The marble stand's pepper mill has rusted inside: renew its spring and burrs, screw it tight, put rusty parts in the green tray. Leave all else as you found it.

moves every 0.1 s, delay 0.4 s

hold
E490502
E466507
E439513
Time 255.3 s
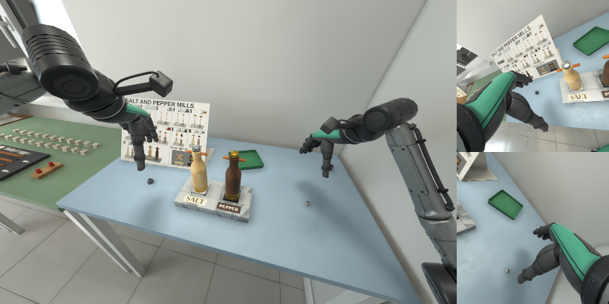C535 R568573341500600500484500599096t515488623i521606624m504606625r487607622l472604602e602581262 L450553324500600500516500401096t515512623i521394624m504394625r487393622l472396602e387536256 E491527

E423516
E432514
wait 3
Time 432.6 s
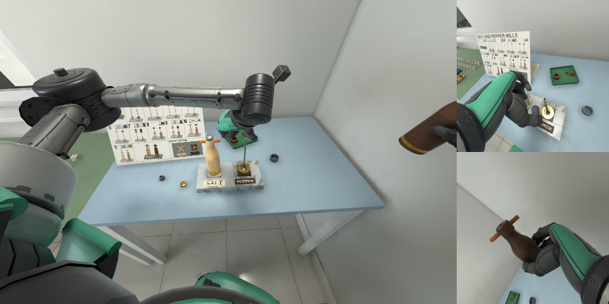C543 R603542306460513591592500540046t515514624i521575625m505575625r487573622l472590609e606569175 L507569342527592527571500429024t517480606i516427608m506456574r490460566l479460559e429529316 E521540

L476517539500533500500
L476518534501533499500
L475518529501533499500
L473519523501533499500
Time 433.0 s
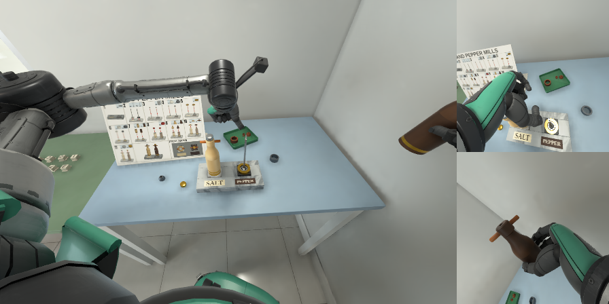C543 R603542306460513591592500540046t515514624i521575625m505575625r487573622l472590609e606570175 L501570357534593516543500410024t517480606i516427608m507456574r490460566l479460559e414529310 E521540

L472519517501533499500
L471519512501533499500
L470520507500533499500
L470520502500533499500
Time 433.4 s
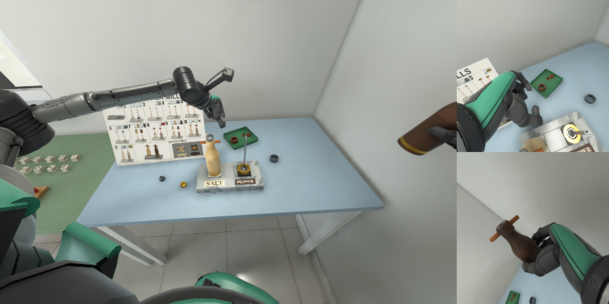C543 R603543307460513591592500540046t515514624i521575625m505575625r487573622l472590609e606570175 L492577370537593499498499400024t517480606i516427608m507456574r490460566l479460559e401533302 E521540

L470521497501533499500
L470520491501533500500
L469521485501533500500
L469521479500533500500
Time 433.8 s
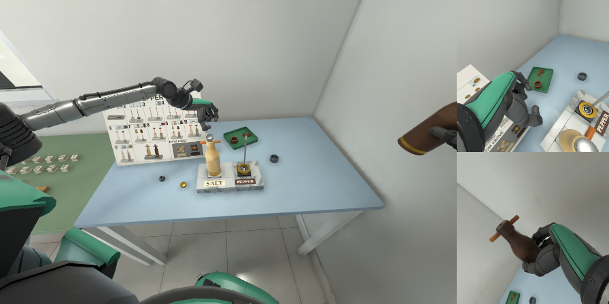C543 R603543307460514591592500540046t515514624i521575625m505575625r487573622l472590609e606570175 L480585373533593482454499411024t517480606i516427608m507456574r490460566l479460559e396535297 E521540

L467522474500533500500e501504501
L467522470500534500500
L466523467500534500500
L465524463500533501500
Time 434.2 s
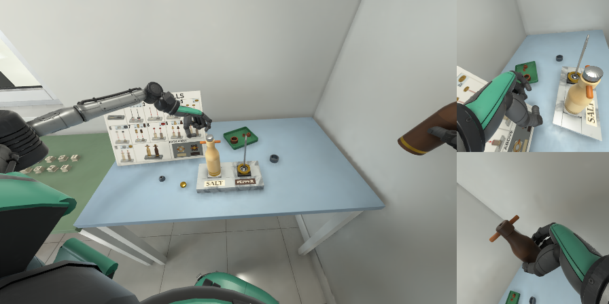C543 R603543307460514591592500540046t515514624i521575625m505575625r487573622l472590609e606570175 L467593368522593470420500441024t517480606i516427608m507456574r490460566l479460560e396539297 E521540

L467529465500530501500
L474536471499524501500
L483539480499516501500
L491535490500508501500
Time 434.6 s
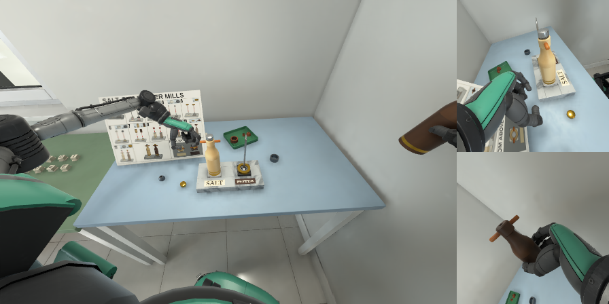C543 R603542306460514591592500540046t515514624i521575625m505575625r487573622l472590609e606569175 L454602356508593464402501483024t517480606i516427608m507456574r490460566l479460560e396541297 E521540

Rt500518497m500495498 L497525497500503501500
L500513499
hold
hold
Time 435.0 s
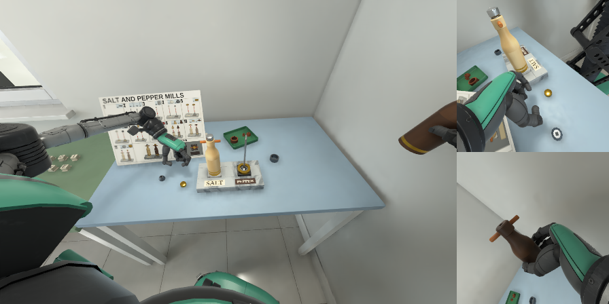C543 R603542306460514591592500540046t515514624i521575625m505575625r487573622l472590609e607569175 L444616346496593463401501512024t517480606i516427608m507456574r490460566l479460560e396544296 E521540

hold
hold
hold
hold
L497492504500498500500
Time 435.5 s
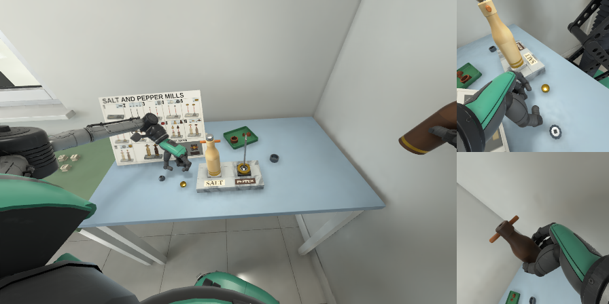C543 R603542306460513591592500540047t514514624i521575625m505575625r487573622l472590609e607569175 L443621345495593463401500513024t517480606i516427608m507456574r490460566l479460560e397546297 E521540

L494483509500496500500
L489472516500492500500
L485465521500489500500e496487498
Rt502518497 L480463522500485500500
L477467520500482500500
L475483511500480500500
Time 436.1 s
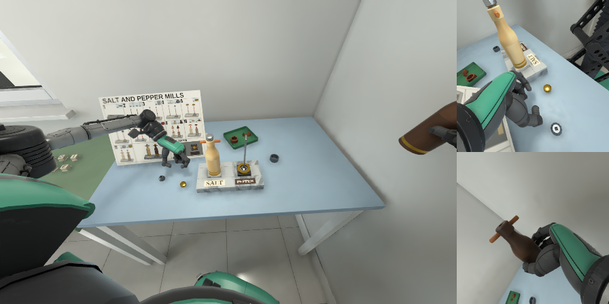C543 R603542306460513591592500540047t514514624i521575625m505575625r487573622l472590609e606569175 L442616347496593463400500509024t517480606i516427608m507456574r490460566l479460560e397546297 E521540

L477500502500479500500
L479522490500480500500
L482535483500481499500
L485543478500483499500
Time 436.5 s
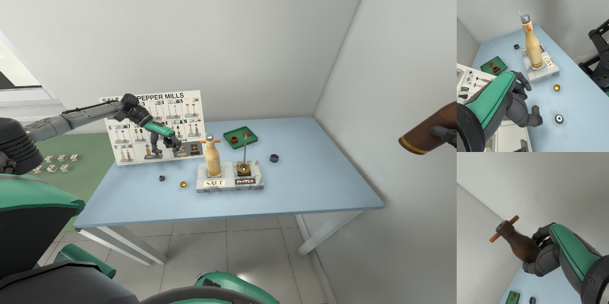C543 R603542306460513591592500540046t515514624i521575625m505575625r487573622l472590609e606569175 L434603356505593463401500487024t517480606i516427608m507456574r490460566l479460560e394541295 E521540

L489542478500486500500
L492534481500491500500
L495524487500494500500
L497513493
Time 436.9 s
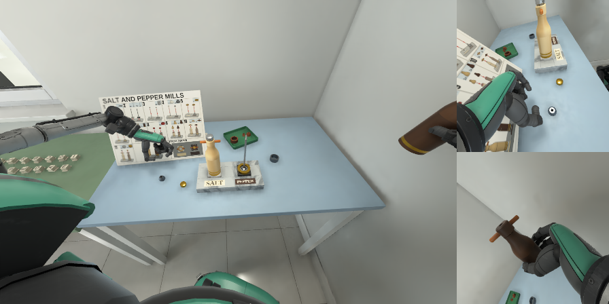C543 R603542306460513591592500540046t515514624i521575625m505575625r487573622l472590609e607569175 L427612352515593466408500461024t517480606i516427608m507456574r490460566l479460560e387539286 E521540

L500505497
hold
hold
hold
